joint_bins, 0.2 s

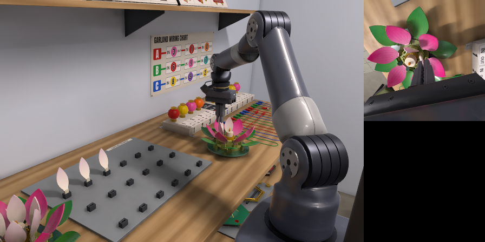R joints 41 50 59 -3 73 -130, 471 -376 122, -7 -1 -100, 100 -1 -7, 3. Torso joints 470. Base. Camera -26 664 525, 51 -79 -34, -83 -56 4

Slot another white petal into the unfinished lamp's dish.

128 129 129 128 126 128 0 128 128 128 128
